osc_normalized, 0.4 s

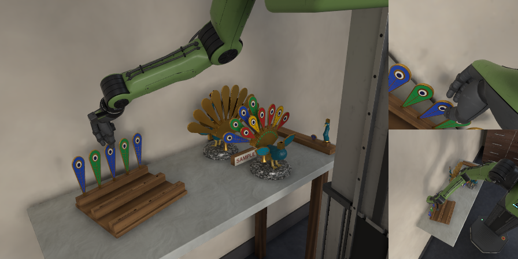R 357 -574 954, -10 -19 -98, 50 -86 11, 17, tips 15 31 125, 23 63 125, 6 63 126, -10 40 66. Base. Camera 338 324 1317, -25 -89 -37, -95 30 -6

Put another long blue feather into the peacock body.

[0.000, -0.005, -0.107, 0.035, 0.005, 0.013, 0.65, 0.000, 0.000, 0.000, 0.000, 0.000, 0.000, 0.000, 0.000, 0.000, 0.000, 0.000, 0.000, 0.000, 0.000, 0.000]
